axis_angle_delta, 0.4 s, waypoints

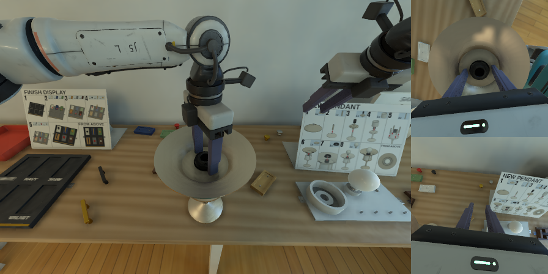R 533 -311 343, 57 -5 -82, -10 -100 0, 36. L 422 1 253, 0 0 -100, -89 -45 0, 72. Base. Head 0 39. Camera 156 0 540, 78 0 -63, 0 -100 0

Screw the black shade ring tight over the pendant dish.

right position: 0.0 0.0 0.0
left position: 0.0 0.0 0.0; rotation: 0.00 0.00 1.00 51.0
base: 0.0 0.0 0.0
